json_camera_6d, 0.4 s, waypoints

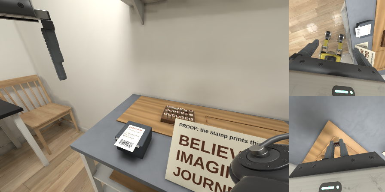R 622 192 304, 0 90 43, -88 21 -43, 17. L -191 -25 144, 0 90 43, 78 -27 56, 110. Base. Camera 396, 0 -90 -43
{"right": {"position": [0.622, 0.192, 0.304], "rotation": [0.482, 0.374, -0.792, -0.876, 0.209, -0.435], "gripper": 0.017}, "left": {"position": [-0.191, -0.025, 0.144], "rotation": [-0.622, -0.338, 0.706, 0.783, -0.268, 0.561], "gripper": 0.110}, "base": [0.000, 0.000, 0.000]}

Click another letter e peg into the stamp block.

{"right": {"position": [0.501, 0.137, 0.399], "rotation": [0.666, 0.320, -0.674, -0.746, 0.287, -0.601], "gripper": 0.009}, "left": {"position": [-0.192, -0.025, 0.145], "rotation": [-0.622, -0.338, 0.706, 0.783, -0.268, 0.561], "gripper": 0.110}, "base": [0.000, 0.000, 0.000]}
